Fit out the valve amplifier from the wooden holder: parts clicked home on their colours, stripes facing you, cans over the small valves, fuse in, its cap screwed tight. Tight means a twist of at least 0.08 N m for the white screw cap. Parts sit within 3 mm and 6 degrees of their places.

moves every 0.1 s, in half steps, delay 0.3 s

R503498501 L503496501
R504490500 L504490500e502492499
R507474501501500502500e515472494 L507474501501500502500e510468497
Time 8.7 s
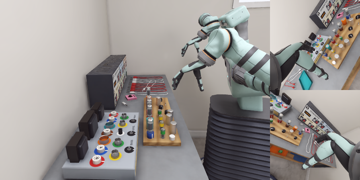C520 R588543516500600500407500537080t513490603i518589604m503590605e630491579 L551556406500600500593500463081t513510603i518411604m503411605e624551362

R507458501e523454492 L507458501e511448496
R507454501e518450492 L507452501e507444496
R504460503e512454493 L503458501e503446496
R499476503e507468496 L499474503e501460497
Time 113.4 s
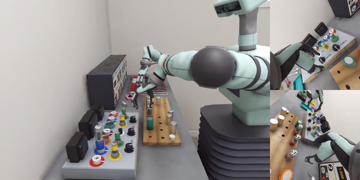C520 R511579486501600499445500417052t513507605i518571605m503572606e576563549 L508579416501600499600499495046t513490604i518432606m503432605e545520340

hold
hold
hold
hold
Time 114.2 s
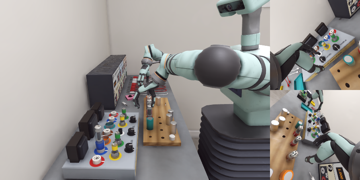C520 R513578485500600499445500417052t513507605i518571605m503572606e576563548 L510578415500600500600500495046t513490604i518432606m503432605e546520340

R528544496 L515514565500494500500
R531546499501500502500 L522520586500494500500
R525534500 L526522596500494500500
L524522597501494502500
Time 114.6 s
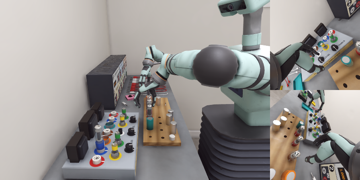C520 R515581484500600499445500417052t513507605i518571605m503572606e577565549 L511578418500600500600500495046t513490604i518432606m503432605e544520344

L521520587501494502500
L516516566503494501500
L512508542
R503496496 L507500517
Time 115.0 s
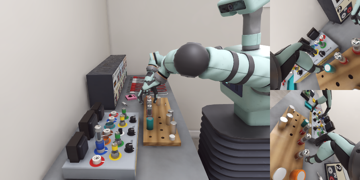C520 R520588485499600500445499417052t513507605i518571605m503572606e582570550 L515584439500600499600500501046t513490604i518432606m503432605e538521366

L505498502500500500500
hold
hold
hold
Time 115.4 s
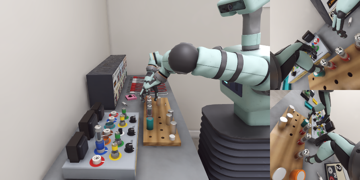C520 R520588484500600500445500417052t513507605i518571605m503572606e582569550 L517587450500600500600500503046t513490604i518432606m503432605e538522378

hold
L501496497
L498496497
hold
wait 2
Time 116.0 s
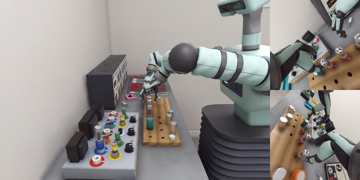C520 R520588484500600500445500417052t513507605i518571605m503572606e582569550 L517587449500600500600500503046t513490604i518432606m503432605e538522378

R501516497 L503516498
R500536496502500499500 L502536499
R501544497 L502544499
R501544497e511536487 L502544499
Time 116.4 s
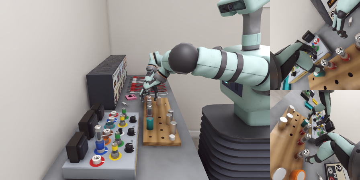C520 R520589484500600500445500417052t513507605i518571605m503572606e582569550 L517587449500600500600500503046t513490604i518432606m503432605e538522378

R502540499 L502538499
R502532499 L503532498
R503518498 L503520496
R503504498500500500500 L503504496
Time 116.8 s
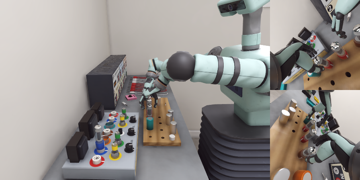C520 R519599484500600500445500417052t513507605i518571605m503572606e584576548 L517597450500600500600500504046t513490604i518432606m503432605e537529379

R501496497
Rt500503500i500497500m500497500 Lt500496500i500503500m500503500
Rt500505500i500495500m500494500 Lt500494500i500505500m500505500
Ri500495500 Li500505500m500505500
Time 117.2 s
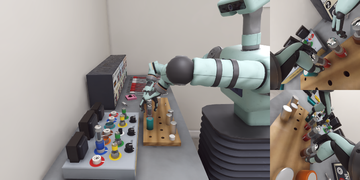C520 R520603484500600500445500417052t513507605i518571605m503572606e586579547 L517601449500600500600500504046t513490604i518432606m503432605e536532380

Rt500504500i500495500m500494499 Lt500495500i500506500m500505500
Rt500504500i500495500m500494499 Lt500496500i500506500m500505500
Rt500504500i500495500m500494500 Lt500496500i500506500m500505500
Rt500504500i500495500m500495500 Lt500496500i500506500m500505500
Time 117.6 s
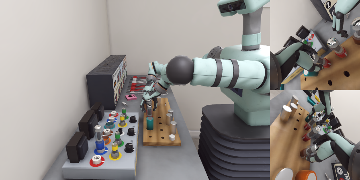C520 R519603484500600500445500417043t513511605i518567605m503567606e586579547 L517601449500600500600500503036t513485605i518436606m504437605e536532380

Rt500505500i500495500m500495500 Lt500496500i500506500m500505500
Rt499500500i500495500m500495500 Lt500501500i500501500m500506500
Rt500503499i500498499m500499499 Lt500501500m500506500
Rt500508498i500497499m500499499 Lt500496499i500504499m500501499
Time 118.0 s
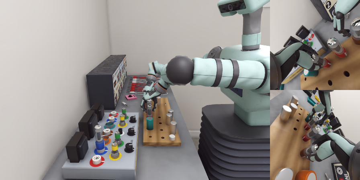C520 R519603484500600500445500417033t513515605i518561605m503560605e586579547 L517601449500600500600500503026t513481605i518443606m504443605e536532380

Rt501511498i500497499 Lt501490498i500507498m500500499
R503494498i500495499m500497499 L502494499t500492499i500505499m500499499
R503476498t501508499 L502476499t500492499m500501499
R501454497 L501456497i499505499
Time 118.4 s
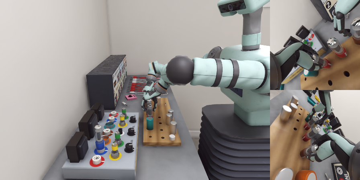C520 R519603484500600500445500417031t513516604i518560605m503559605e586579547 L517601449500600500600500504025t513482605i518445606m503446606e536532380

R501432497 L502434495501502502500t501493499
R501416497500502500500 L500420488500504500500t501492499i499506499
R496412489500512500500e469452501 L489424467500514500500i500507498m500502499
R488420479500522500500 L479440445500526500500t502491498m500503499
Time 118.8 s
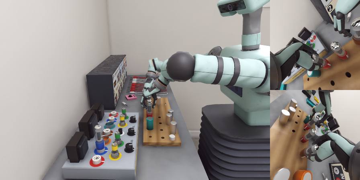C520 R519597484500600500445500417030t513516604i518560605m503559605e584576548 L517595449500600500600500503024t512481605i518444606m503445605e537529379

R480442472500528500500 L471460431500534500500
R478464469500534500500 L469474428500534500500t502490498
R479478470500536500500 L470480430500534500500i499507498m500502500
R478484473498534501500 L471482431500534500500
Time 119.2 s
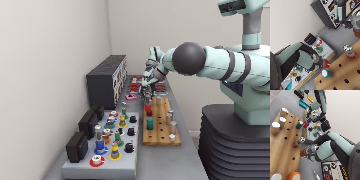C520 R517579482500600500435500424030t513516604i518560605m503559605e578564549 L513580441499600500599501489023t512481605i518445606m503445605e538521367

R480486472498534501500 L471482431500534500500
R480488472501536502500 L473480430500536500500
R479488470501536502500 L472480429500536500500
R479488470500534500500 L470480430500534500500
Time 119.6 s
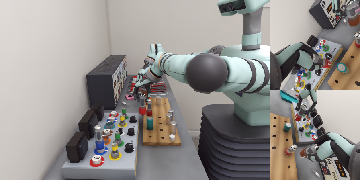C520 R512575475501600500418500443030t513516604i518560605m503559605e571559546 L506576426500600501593501463023t513481605i518445606m503445605e542525346

R477488471500534500500 L471482431498534501500
R478488473498534501500e464488460 L471482436498534501500
R480488472498534501500 L478484448500528500500
R480488472500536500500 L486488462500520500500
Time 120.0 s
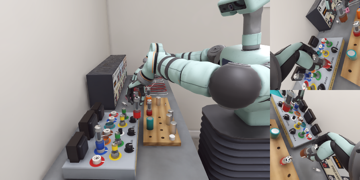C520 R506573469501600500405501468030t513516604i518560605m503559605e563554539 L500572410500600501580501440023t513481605i518445606m503445605e550528330

R478488473501536502500 L494492481498510501500
R481488474501532502500
R487488480498526501500
R490490487498520501500
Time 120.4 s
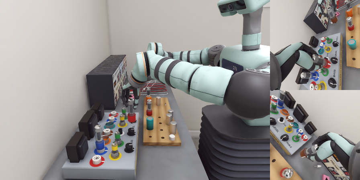C520 R501572463501600500400501494030t513516604i518560605m503559605e555550531 L495570400500600501567501426023t513481605i518445606m503445605e554530324

R496494493
L503496501t500491498
hold
hold
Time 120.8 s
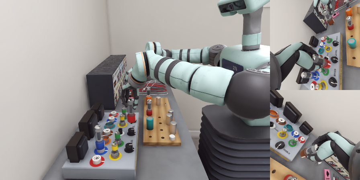C520 R497570459500600500401500513030t513516604i518560605m503559605e550545523 L495570400500600501567500426023t513481605i518445606m503445605e554530323

R503496501500502500500
hold
L504498503
hold
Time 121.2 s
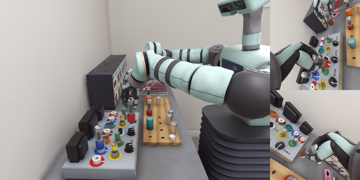C520 R497570459500600500401500513030t513516604i518560605m503559605e550545522 L495570400500600501567500426023t512481605i518445606m503445605e554530323

hold
hold
B500504500
B500516500
B501531500
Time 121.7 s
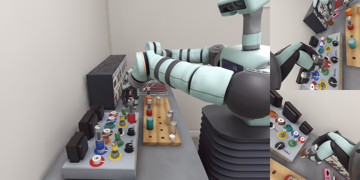C520 R497570458500600500401500514030t513516604i518560605m503559605e550544522 L495570400500600500567500426023t512481605i518445606m503445605e554530324

B501544499
B501551500
L501498490 B500551500
B500545500
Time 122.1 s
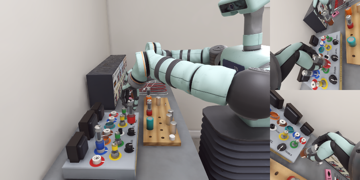C520 R497570454500600499401500514030t513516604i518560605m503559605e549544515 L495570395500600499567500426023t512481605i518445606m503445605e554530316

B501533500
B501517500
hold
hold
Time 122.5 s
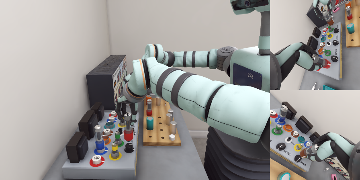C520 R495570428500600501401500514030t513516604i518560605m503559605e548544494 L493570370500600501567501426023t512481605i518445606m503445605e552530295

hold
hold
hold
hold
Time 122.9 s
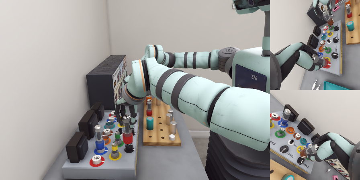C520 R495570427500600500401500514030t513516604i518560605m503559605e548544490 L492570368500600500567500426023t512481605i518445606m503445605e551530291

Lt502490498
hold
hold
R500498500 L499496503
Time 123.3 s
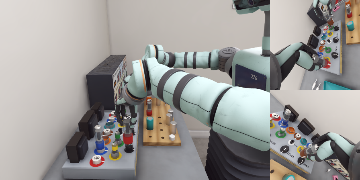C520 R495570425500600500401500514030t513516604i518560605m503559605e548544489 L492570367500600501567501426023t512481605i518445606m503445605e552530291

R483502489 L480498502500498500500
R461506478 L456502504
R441512471 L433504507500496500500
R426516466498498501500 L419504511500496500500
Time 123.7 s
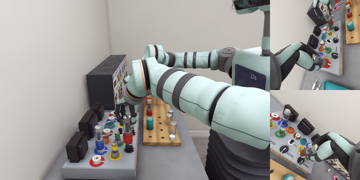C520 R495570426500600500401500514030t513516604i518560605m503559605e548544489 L492570368500600500567500426023t513481605i518445606m503445605e552530291

R421518461 L415506511500496500500
R424518462 L419510511500494500500
R437524469 L440524508
R453534478 L466538505
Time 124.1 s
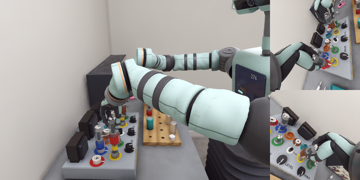C520 R482573419501600500401501513030t513516604i518560605m503559605e544547479 L478571369501600501569500427023t513481605i518445606m503445605e545533300

R476536486497500504500 L486542503
R495534496 L498536501
R503522501 L504520503
R504506503
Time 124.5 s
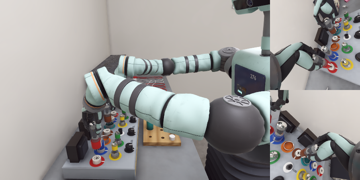C520 R467580412501600500401501513030t513516604i518560605m503559605e541548464 L464578370502600501570499429023t513481605i518445606m503445605e539538311

hold
hold
hold
hold
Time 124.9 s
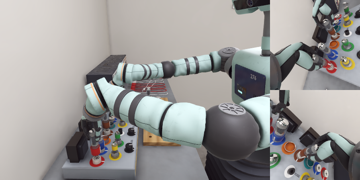C520 R466585411500600499401500513030t513516604i518560605m503559605e541551463 L463583370501600501571499429023t513481605i518445606m503445605e539541311

R503502501t501513498i499491498m501495499 L505500497t501486496i500510497m500504498
R504508500502500499500t501516497i499489498m501494499 L506504494t502482495i499512496
R504510500i499489497m501494498 L504508495i499513496m501505498
R504510500t502517496i499489497m500493498 L502510499
R503510501 L503512501
R504512503m500494498 L504512503498502501500
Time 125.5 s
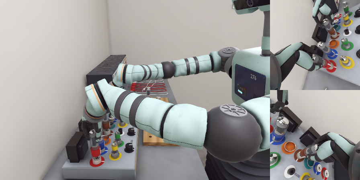C520 R466587412500600499401500513029t513517604i518559605m504559605e541552463 L464584370501600501571500429022t512480604i518445605m503446605e539542310

hold
L500506500
hold
hold
